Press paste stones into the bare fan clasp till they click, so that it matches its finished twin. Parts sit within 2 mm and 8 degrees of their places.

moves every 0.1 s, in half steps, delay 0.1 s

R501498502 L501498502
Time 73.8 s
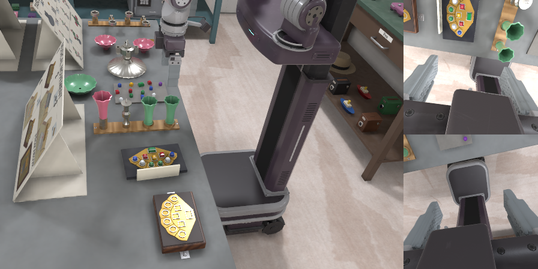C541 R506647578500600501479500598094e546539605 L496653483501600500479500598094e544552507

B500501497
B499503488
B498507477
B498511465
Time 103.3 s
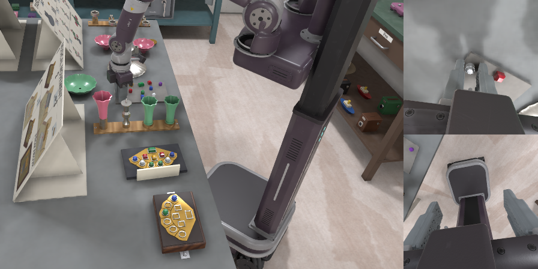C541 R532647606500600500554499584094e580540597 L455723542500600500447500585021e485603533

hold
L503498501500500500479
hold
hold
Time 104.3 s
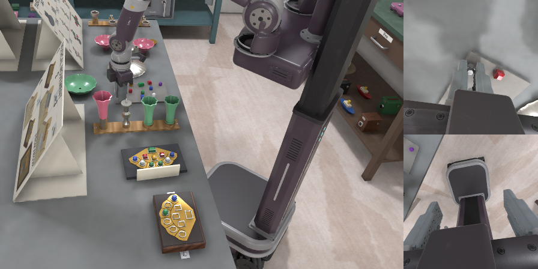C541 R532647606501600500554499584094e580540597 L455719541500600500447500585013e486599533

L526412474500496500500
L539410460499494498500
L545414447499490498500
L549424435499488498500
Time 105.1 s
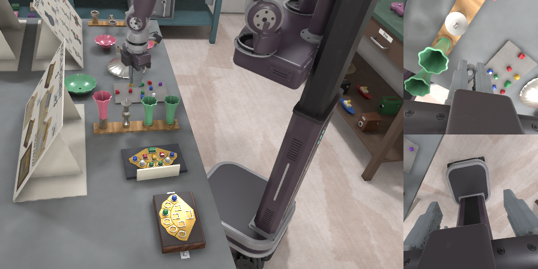C541 R533647606501600500554499584094e580540597 L470690519499600501438499578013e497569518

L549496400499488498500
L545508397496488498500
L544512396497488499500
L542516397497490499500
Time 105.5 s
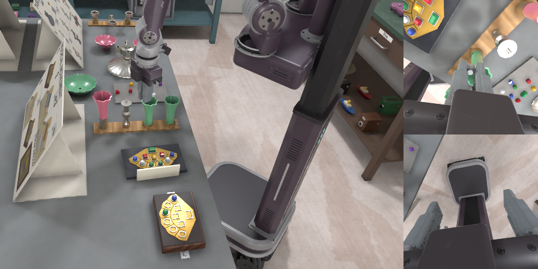C541 R532647606501600500554500584094e580540598 L480690498500600501431499573013e501566503

L539516396497490499500
L538518394497490499500
L538520394497488499500
L537520395497488499500
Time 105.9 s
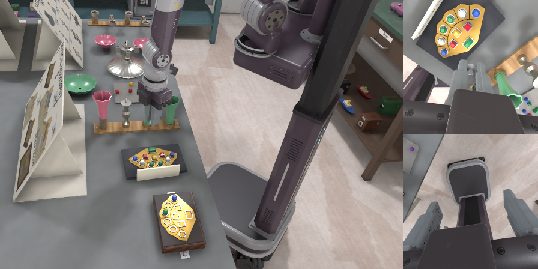C541 R532647606500600500554500584094e580540598 L489694473500600501425499567013e506570482

L534520395497490499500
L534520395497490499500
L534520395497490499500
L531522394497490499500
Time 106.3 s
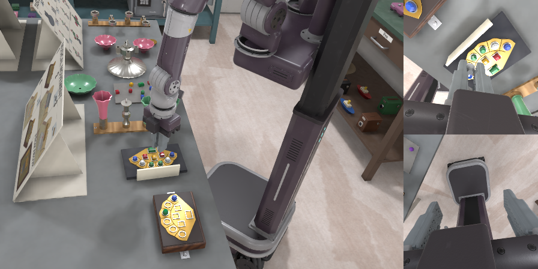C541 R533647606500600500554500584094e580540598 L495699451500600501421499561013e513576467

L531524394497490499500
L531528397497490499500
L529534402498490501500
L523542423
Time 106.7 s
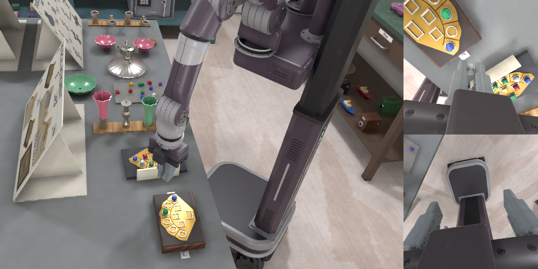C541 R533647606500600500554500584094e580540598 L501704432500600501417500556013e517583457

L516546446497496499500
L509540473
L504528491
L503514501
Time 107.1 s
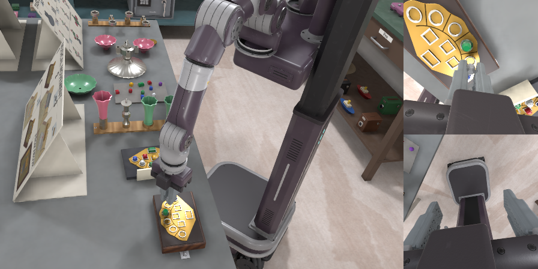C541 R533647606500600500554499584094e580540598 L503713422500600501415500553013e520594450

L501504502
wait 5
L501498502
hold
hold
L501504502
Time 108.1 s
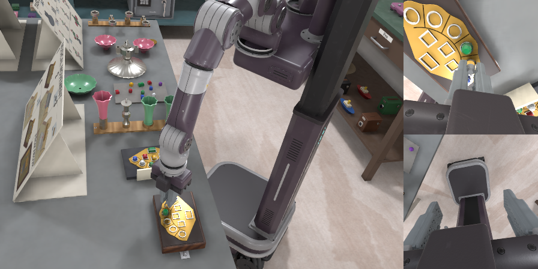C541 R533647606500600500554499584094e580540598 L503715422500600500415500553013e520596450

L501510502
L501510502
L500508500
L501510502
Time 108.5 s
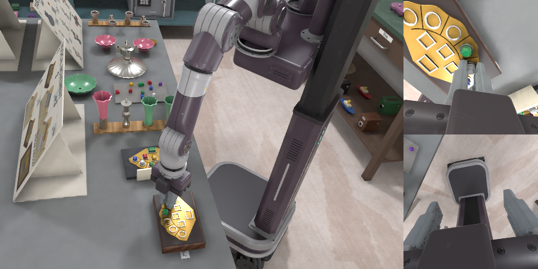C541 R533647606500600500554499584094e580540598 L503717422500600500415500553013e520597449

L501512502
L501514502
hold
L501514502
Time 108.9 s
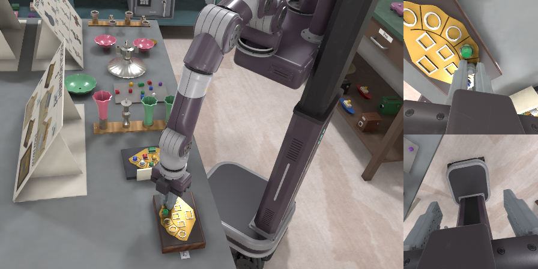C541 R533647606500600500554500584094e580540598 L503717422500600500415500553013e520598449

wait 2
L501508502
L499502503
L499498503
L501494502
hold
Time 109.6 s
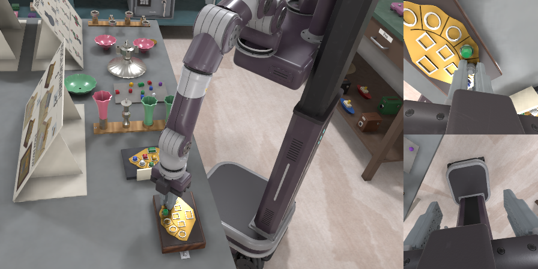C541 R533647606500600500554499584094e580540597 L503717422501600500415500553013e520598449

hold
L501494502498500501510
L499494503500500500505
hold
